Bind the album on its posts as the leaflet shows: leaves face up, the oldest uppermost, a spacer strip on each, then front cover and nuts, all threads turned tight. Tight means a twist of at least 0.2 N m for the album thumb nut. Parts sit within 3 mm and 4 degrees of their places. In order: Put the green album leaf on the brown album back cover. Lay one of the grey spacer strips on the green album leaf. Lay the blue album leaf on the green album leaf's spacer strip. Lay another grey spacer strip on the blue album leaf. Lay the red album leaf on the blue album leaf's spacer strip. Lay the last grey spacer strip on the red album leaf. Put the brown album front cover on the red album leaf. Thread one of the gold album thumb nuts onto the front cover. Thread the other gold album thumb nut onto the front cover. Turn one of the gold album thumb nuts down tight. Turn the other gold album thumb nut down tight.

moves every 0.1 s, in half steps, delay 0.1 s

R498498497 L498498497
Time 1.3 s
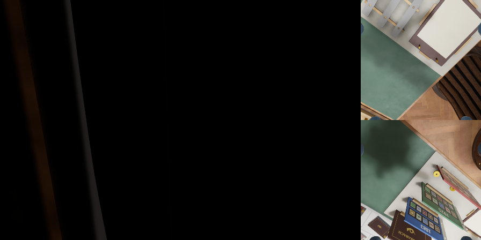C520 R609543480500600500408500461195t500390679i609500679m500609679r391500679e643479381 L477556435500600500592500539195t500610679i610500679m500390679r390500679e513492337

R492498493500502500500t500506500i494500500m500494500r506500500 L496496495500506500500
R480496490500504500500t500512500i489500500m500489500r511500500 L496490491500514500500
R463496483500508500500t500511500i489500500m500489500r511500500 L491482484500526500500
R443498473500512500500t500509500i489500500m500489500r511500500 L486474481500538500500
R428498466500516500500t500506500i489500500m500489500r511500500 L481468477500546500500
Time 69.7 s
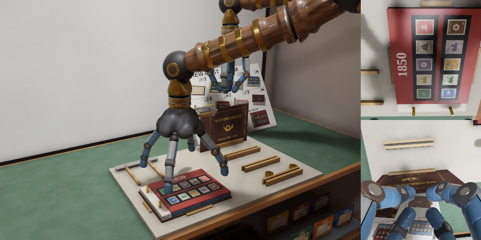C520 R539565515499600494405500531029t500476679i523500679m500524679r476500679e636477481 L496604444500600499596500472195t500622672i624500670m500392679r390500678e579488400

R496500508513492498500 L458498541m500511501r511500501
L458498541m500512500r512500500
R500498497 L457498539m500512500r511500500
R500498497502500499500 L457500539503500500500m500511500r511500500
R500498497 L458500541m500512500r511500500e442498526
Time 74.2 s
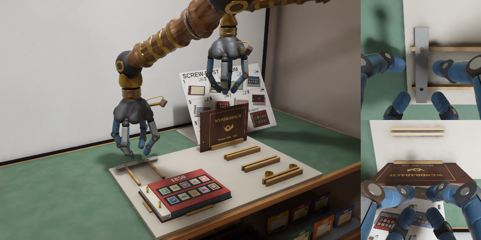C520 R539567517500600500404500528029t500476679i523500679m500524679r476500679e635477481 L461609481500600500596500473051t500535679i541500679m500464679r464500678e526488416

R500552497e480520490 L500528497i495500500m500499500r500500501
R500560497501500502500e482522489 L499530496t500501500m500499500
R499560498e481524487 L501526494
R499552496 L502518496
R500542497t500502500i498500500m500499501r502500500 L500514497t500499501i498500500m500501501r503500500
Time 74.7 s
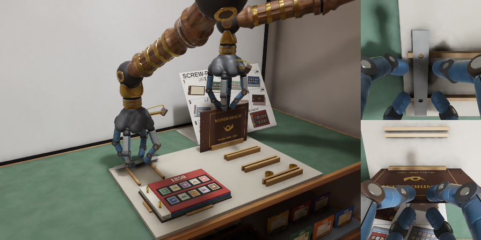C520 R539584517500600500404500528028t500476679i523500679m500524679r476500679e632483478 L461617481500600500596500473052t500536678i536500679m500464678r464500679e520491413

R500530497t500506500i494500500m500496501r505500500 L500510497t500494501i493500500m500506501r509500500
R500516497m500495500r506500500 L498506494t500489500i488500500m500511500r512500499
R500504497t500506500i494500500m500494500r506500500 L501502494t500492500m500511500r507500500
Rt500506499i494500499m500493499r506500499 Lt500494499i494500499m500506499r506500499
Rt500506500i494500500r506500500 Lt500498499r503500498
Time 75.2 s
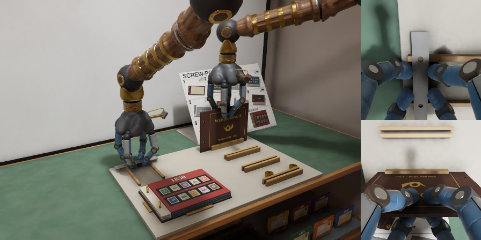C520 R539588517500600500404499528015t500484679i517500680m500518679r482500679e631485476 L461618481500600500596500473035t500527679i528499680m500472680r473500680e518492413

Rt500506499i494500499m500494499r501500499 Lt500495497i492501496m500507496r509499496
Rt500509495i486500492m500487493r514500492 Lt500492495i487501493m500512493r513499493
Rt500519486i471500479m501471480r530499479 Lt500491496i486501493m499513493r513499494
Rt500528478i460500465m501458465r543499465 L499498496
Rt500528479i461502467 Lt500493497i487502494m498511495r511498495
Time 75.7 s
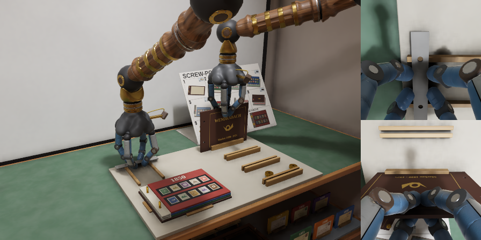C520 R539588517500600501404499528006t500488677i511499677m498513677r486502677e631485476 L461619481500600500596500473030t500525678i526499678m501475677r476502678e518492413

Rt500527480i463502469m502461468r539497468
Li488504494m497510495r511497495
Rm503461468
R499494496i463503469r539496468 L501496494
hold
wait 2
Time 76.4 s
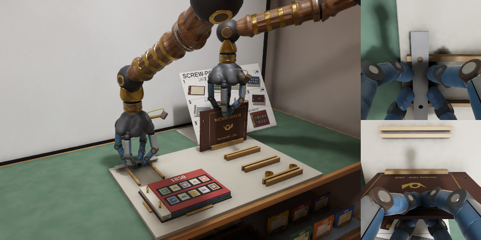C520 R539587517500600501404499528005t500489677i511499677m498513677r487502677e631485476 L461618481500600500596500473030t500525678i525499678m501475677r476502678e518492413

R499492498 L499490496i488505495m497510496r511496495
R499482498m504462468r539495468 L501480494
R500470497 L502466493500502500500
R500456497t499526480i464504469r539494468 L505456486500508500500
R500442497e503474515 L512456469500522500500i488506494m496511495r511496495e552486509
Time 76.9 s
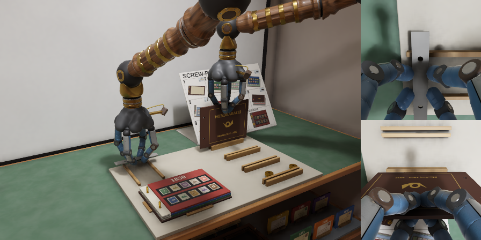C520 R539582517499600501404499528005t500489677i511499677m498513677r487502677e633483477 L461612480500600500595500470031t500525678i526499678m501474678r476501678e526490414

R500432497e503468518 L520464450500538500500e564494503
R499424496e503466518 L529480431500554500500e571510488
R499418496e503466518 L533492416500566500500e573524474
R498418497t499526481i464505470m505462469r539493469e502466516 L534498411497570500500e570534463
R498418497e501466514 L535498412497572500500e565538457
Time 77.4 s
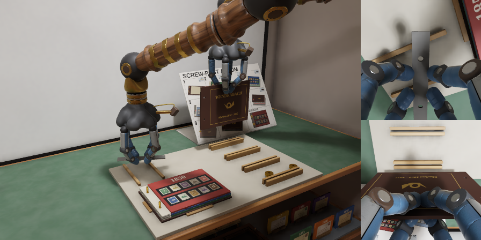C520 R539562517499600501404499528005t500489677i511499677m498513677r487502677e637474482 L469607462500600501568501427031t500525678i526499678m501475678r476501678e549493409

R499420498e499466516 L535500412497572500500e562540449
R500428497e498468514 L536500411499572498500t500492496i488506494m495510495r511495495e556544441
R499444498t499526481i464506470r539492468 L535500409499572498500e553548434
R499464496 L534500411497570500500e547548428
R499482496t499526481 L533502416497566500500e540546426
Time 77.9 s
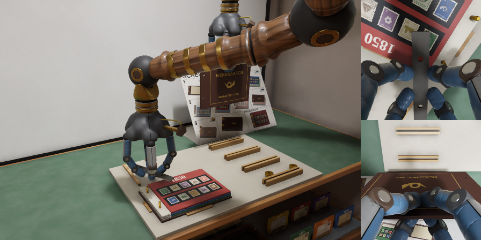C520 R539545517499600501404499528005t500489677i511499677m498513677r487502677e639467485 L479606436500600500501500400031t500525678i526499678m501474678r476501678e567505391

R499492498t499526481 L530502426499560498500
Rt499526481r539491468 L521508445499544498500
Rt499526481i464507470 L511512464499526498500i487507493m495510495
Rt499526481m506462469 L504512482499512498500
Rt499526481 L502510493
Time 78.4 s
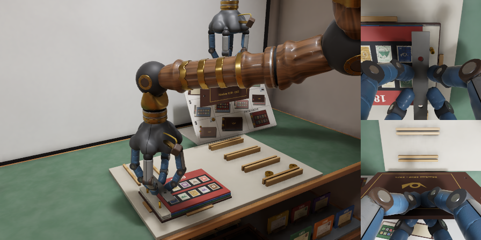C520 R539545517500600501404499528005t500489677i511499677m498513677r487502677e639466485 L483608426500600500471500404031t500525678i525500678m501475678r476501678e573513377

Rt499526481 L500506497
Rt498526481r539490468
Rt498526481i464508470 L499500496
Rt498526481 L500500497
Rt498526481 Li488508494m494510495r511494494
Rt498526481
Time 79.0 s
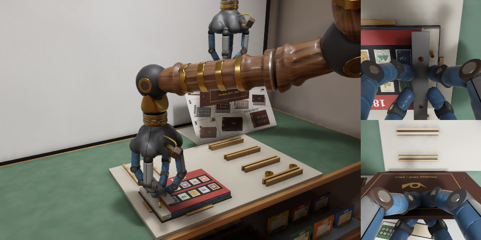C520 R539545517500600501404499528005t500489677i511499677m498513677r487502677e639466485 L483609426500600500472500404031t500525678i525500678m501475678r476501678e572513377

Rt498526481r539489468
Rt498526480m507461468
Rt498526480 L499500498
R500498497t498526480i464509470
Rt498526480
Rt498526480
Rt498526480r539488467
Rt498526480
Rt498526480i464510470m508462468 L498500497
Rt498526480 L494502495t501492496m493509496r511494495
Rt498526480 L490504493
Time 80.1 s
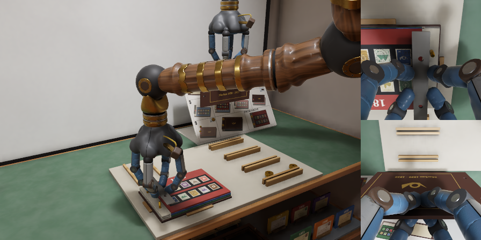C520 R539545517500600501404499528005t500488677i511499677m498513677r487501677e639467485 L483610426500600500472500404031t500525678i525500678m501474678r476501678e572514377

Rt498526480 L486506491500498500500
Rt498526480r539487467 L486504491
Rt498526480 L488502491
Rt498526480 L492502493
Rt498526480i464511470 L496504495
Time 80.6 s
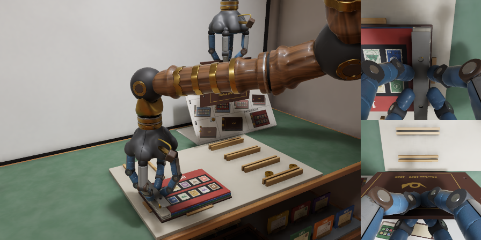C520 R539545517500600501404499528005t500488677i511499677m498513677r487501677e639467485 L479611424500600500472500404031t500525678i525500678m500474678r475501678e569515377

Rt497526480 L500506497
Rt497526480m509462468 L500508497
Rt497526480r539486467 L499508498
Rt497526481 L499506498
Rt497526481
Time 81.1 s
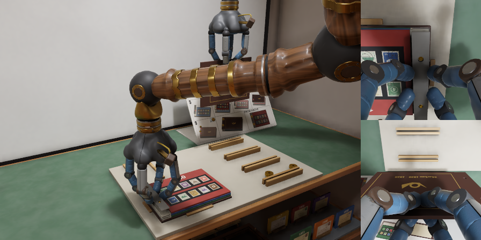C520 R539545517500600501404499528005t500488677i511499677m498513677r487501677e639467485 L479613424500600500473500404031t500525678i525500678m500474678r475501678e568516377

Rt497526481 L500500497
Rt497526481i464512470
Rt497526481
Rt497526481
Rt497526480r539485467 Lt500496498i494504498m497505498r506496498
Rt497526481m510462468 L499498498t500501500i499500500m500501500r501500500
R498498494497500500500t497526481 Li501500500m500499500r499500500
R496498488493504500500t497526481 L500498497t500501500i502500500m500498500r499500500
R495500479487508502500t497526481i464513470 L500492497t500502499i502501499m499497499r498499499
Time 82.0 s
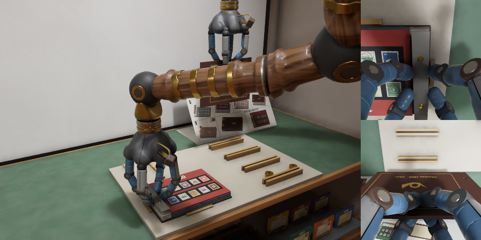C520 R539545516500600498404500529005t500488677i511499677m498513677r487501677e638467485 L479613424500600500472500404035t500527679i527499679m501473679r474502679e569516377

R493500468479514505500t497526481 L500482497t500503500i502501500m499497500r497499500e501492512
R493502463475518506500t497526481 L500466497t500509500i509501500m499490500r489499500e506486515
R492502462472518506500t497526481r539484467 L502446499500498500500t500514500i515501500m499486500r484499500
R492502459469518505500t497526481 L510432503t500517500i518500500m500482500r481499500
R492504459469518505500t497526480 L520426507499498498500t500518500i519500500m500481500r481499500
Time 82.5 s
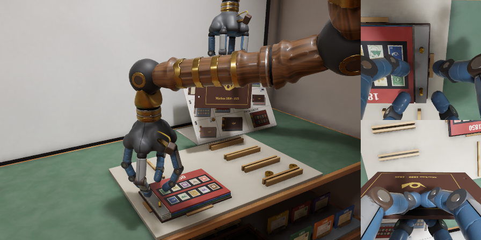C520 R537546506492596475410504543005t500488677i511499677m498513677r487501677e638474482 L480602425500600500473500404062t500542678i540500678m500459678r460501678e573512379

R490504460469520505500t497526480r539484466 L529424513499496498500t500518501i519500501m500481501r481499501
R492504459469520505500t497526480m511462468 L535422517498494501500t500518500i519500500m500481500r481500500e534464519
R492504459470518507500t497526480i464514470 L540422520500494500500t500518500i519500500m500481500r481500500
R492504459472518506500t497527480 L543422521500494500500t500518500i519500500m500481500r481500500
R492504459471520504500t496526480 L541422519499492498500t500518500i519500500m500481500r481500500
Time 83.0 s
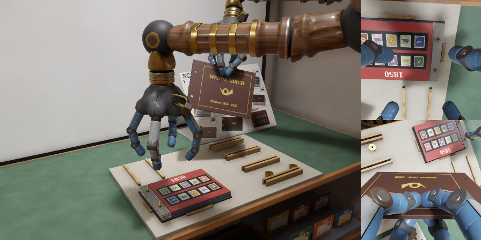C520 R534548495480585451418513556005t500488677i511499677m498513677r487501677e638483477 L490581430500600500478500402119t500570679i568500679m500431679r432500679e583503382

R492504459469520505500t496526481e501532482 L541422519499494498500t500518500i519500500m500481500r481500500
R491506457469518505500t496526481 L543422521499494498500t500517500i519500500m500481500r481500500e533458518
R491506457470518507500t496526480r539483466 L543422521500494500500t500516500i519500500m500481500r482500500e533454518
R492504459470520507500t496526480 L541422519500494500500t500517500i518500500m500482500r482500500
R494504458469520505500t496527480 L541422519499494498500t500515500i518500499m500482499r482500499
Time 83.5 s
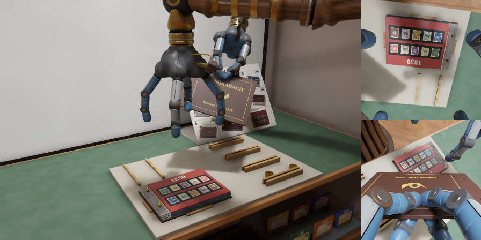C520 R531549483464565433430528566005t500488677i511499677m498513677r487501677e641494470 L503557436500600500485500401181t500600679i600500679m500399679r400500679e593492384

R492506456469520505500t496527481m512462468 L541424519499494498500t500517497i518500496m500482496r482500496
R492506456470520507500t496527481 L539426519500494500500t500517494i518500493m500482493r482500493
R492506456470518507500t496527480i464515470 L532440513500494500500t500517492i518500490m500482490r482500490e521462512
R492506456469518505500t496527480 L523458508t500519488i519500488m500481488r481500488
R492508456469520505500t496527480 L511476504t500515488i516500490m500484490r484500490
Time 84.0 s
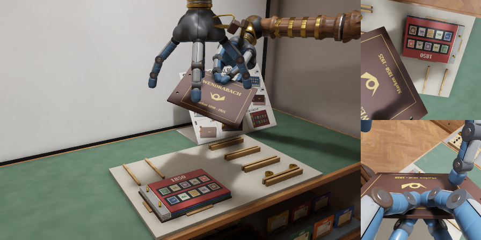C520 R528550472450545426439542567005t500488677i511499677m498513677r487501677e644507458 L512542440500600500490500401195t500624671i625500670m500375669r376500670e600482386

R492506456470520507500t496527480r539482466 L503490500t500511490
R492506456470518507500t496527480e508542447 Lt500504495
R492506456469518505500t496527480e506540444 Lm500499499
R491506454469520505500t496527480e504544435
R491508454470520507500t496527480e504546428
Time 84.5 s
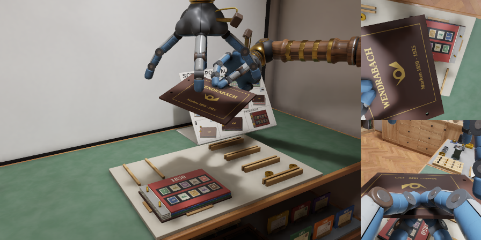C520 R526552461434521428449558563005t500488677i511499677m498513677r487501677e647521441 L512541441500600500489500401195t500634661i635500664m500365663r365500664e600481386

R492506456470518507500t496527480m513462468
R492506456472518506500t496527480
R493504463476514505500t496527480
R495502474482510503500t496527480i464516470
R498500484490504503500t496527480r539481466
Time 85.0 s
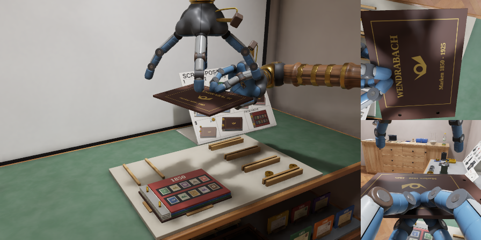C520 R523552452423501436455570556005t500488677i511499677m498513677r487501677e647531421 L512541441500600500489500401195t500634661i635500664m500365663r365500664e600481386

Rt496527480
Rt496527480
R500498497500500500500t495527480
R499498496t495527480
Rt495527480m514462468
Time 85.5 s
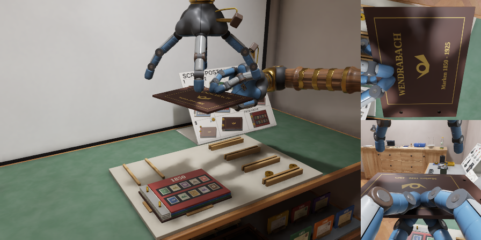C520 R523553451423500437455570555005t500488677i511499677m498513677r487501677e646531420 L512541441500600500489500401195t500634661i635500664m500365663r365500664e600482386

Rt495527480
Rt495527480
Rt495527480 L499508498
Rt495527480 L499518498499498498500
Rt495527480 L500532497
Rt495527480 L500542497499500496500
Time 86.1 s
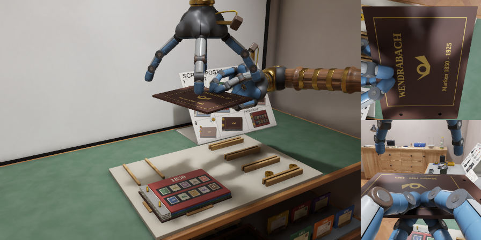C520 R523553451423500437455570555005t500488677i511499677m498513677r487501677e646531420 L512544441501600500490500400195t500634661i635500664m500365663r365500664e600483386

Rt495527480i464517470 L502540499
Rt495527480 L499532498t500497503i498500501m500503502r502500501
Rt495527480 L500522497t500492507i492500504m500509505r508500504
Rt495527480m515462468 L500512497t500488510i488500507m500513508r512500507
Rt495527480 L499506496t500489509i489500507m500511507r511500507
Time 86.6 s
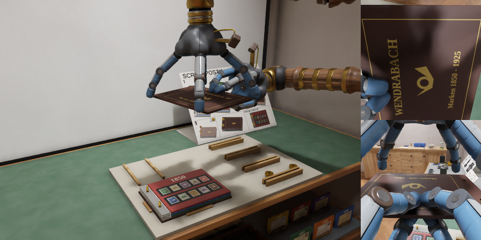C520 R523553451423500437455570555005t500488677i511499677m498513677r487501677e646531420 L513553441502600499490499401195t500629666i631500666m500370666r370500666e598486385

Rt495527480 Lt500490507i490500507m500510507r510500507
Rt495527480 L499498498t500504497i495500504m500505504r505500504
Rt495527480 Lt500501498i497500501m500504501r503500501
Rt495527480 Lt500497500i492500502m500508502r507500502
Rt495527480 Lt500491504i487500505m500513505r514499505
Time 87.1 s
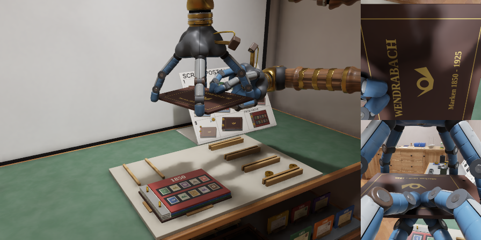C520 R523553451423500437455570555005t500488677i511499677m499513677r487501677e646531420 L512553441502600499490499401195t500624669i622500672m500379672r377501671e598486385

Rt495527480 Li487500505m499513505r515499506
Rt495527480 Li488501505
Rt497521485i469511476m509467475r533486474
R500498497t499507496i490504494m504489494r511496494 Lr513498505
Rt500499500i501500500m500501500r499500500
Rt500499500 Lm498512505
R500498497t500499500i502501500m501502500r499499500
Rt500498499i502501499m502502499r499499499
R502498499t500494500i508501500m502506500r495499500
R510498507t500491500i511501500m503509500r492498500
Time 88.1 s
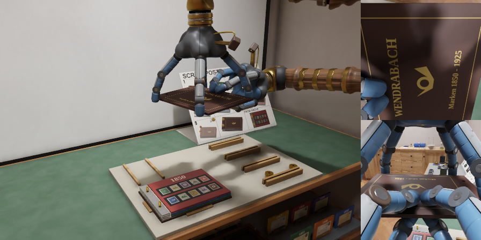C520 R524553451423500437455570555014t500483677i515499677m498517677r483502677e646531420 L512553441502600499490500401195t500622671i620499672m501381672r380502672e598486385

R526498518t500492501i509501501m503510501r491498501 Li488503505m497512505r512497505
R549498536t500496501m502505501r495499501e522488523
R565500551i502500501m500501501r499500501e528482534 L500500497500498500500
R573502558504498499500e526476543 L500510497500490500500e499492508
R571504552508492501500i500500501e521470552 L498524497500480500500
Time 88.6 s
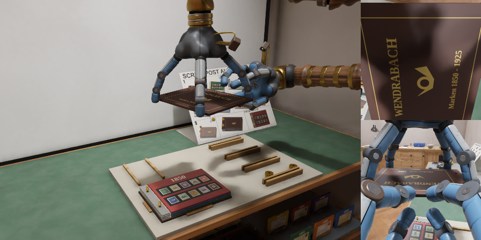C520 R537553463423500437455570556029t500476679i524500678m500525678r476500679e652528425 L513555441502600499493499400195t500622670i619499672m501381673r379502672e598486385

R560512538518482504500e511462569 L498542497500466500500t500494502r513496505
R545520521528474504500 L499560498498454501500
R537526510536466505500 L497570500500446503500
R532528503542462509500 L496574498501442502500
R530528500543460508500 L498574497501440502500e492492516
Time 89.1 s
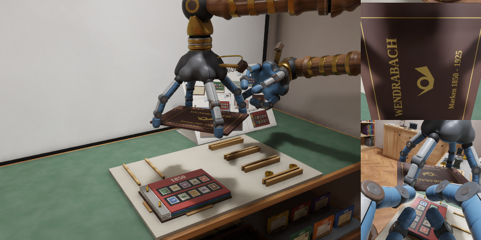C520 R551560469440516422437551559028t500476679i524500679m500524678r476500679e653518443 L512572441502600499537498407195t500622670i619500672m501381673r380501672e597485387

R532530499543460508500 L500574497500440503500t500494503m496511504r513495505
R533530498543460508500e496462548 L500574497500442503500
R532530499545462507500e501466539 L499574498500442503500
R533528501545462507500e505472531 L499574498501442502500
R532528499543462508500e509476523 L497572500501442502500
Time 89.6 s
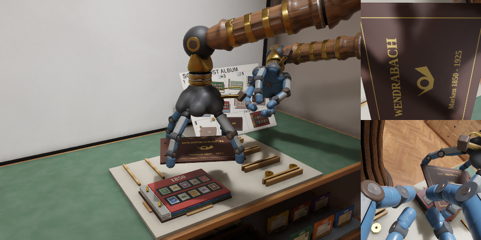C520 R561569469468546417414522546028t500476679i524500679m500524678r476500679e653510453 L512593442501600499582498442195t500622670i619500672m501381672r380501672e593484391

R532530496543460508500 L498568497501450502500
R533530498543460508500 L499562498501460502500i489503504m495512504
R532530496543462508500 L500550497500474500500
R532528496543462508500 L499536498500488500500
R534528495543462508500e538486502 L499522496
